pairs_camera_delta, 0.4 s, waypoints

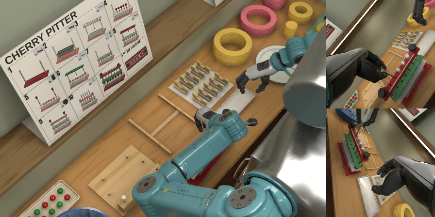R 307 -67 1494, -7 58 81, -100 -8 -3, 37, tips 15 21 124, 24 73 125, 7 73 125. L 134 69 1359, -4 53 85, 54 73 -43, 5, tips 16 -36 124, 24 -57 125, 6 -57 125. Base. Camera 1383, 0 -58 -82

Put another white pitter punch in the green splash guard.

R: position x=+0 y=+0 z=+0 rotation rx=+0.1 ry=+0.3 rz=-0.9 grip=-1 thumb thumb_x=+0 thumb_y=+0 thumb_z=+0 index index_x=+0 index_y=+0 index_z=+0 middle middle_x=+0 middle_y=+0 middle_z=+0 | L: position x=+0 y=+7 z=+9 rotation rx=-0.1 ry=+0.1 rz=+0.2 grip=-5 thumb thumb_x=+2 thumb_y=-13 thumb_z=-4 index index_x=-2 index_y=+8 index_z=-3 middle middle_x=-1 middle_y=+9 middle_z=-4 | base forward=-1 left=+0 turn_left=+0.0
